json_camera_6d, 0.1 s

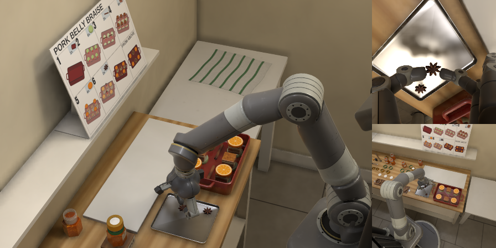R -8 272 1747, -3 72 69, -44 -63 64, 22, tips 0 -25 157, 30 105 172, 0 20 160, -30 102 173. Base. Camera 1376, -1 -76 -65
{"arm": {"position": [-0.008, 0.272, 1.747], "rotation": [-0.898, 0.286, -0.334, -0.439, -0.629, 0.642], "gripper": 0.022, "thumb": [0.000, -0.025, 0.157], "index": [0.030, 0.105, 0.172], "middle": [0.000, 0.020, 0.160], "ring": [-0.030, 0.102, 0.173]}, "base": [0.000, 0.000, 0.000]}

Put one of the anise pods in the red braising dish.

{"arm": {"position": [-0.006, 0.233, 1.725], "rotation": [-0.896, 0.289, -0.337, -0.443, -0.627, 0.641], "gripper": 0.007, "thumb": [0.000, -0.022, 0.156], "index": [0.030, 0.111, 0.168], "middle": [0.000, 0.015, 0.158], "ring": [-0.030, 0.100, 0.174]}, "base": [0.000, 0.000, 0.000]}
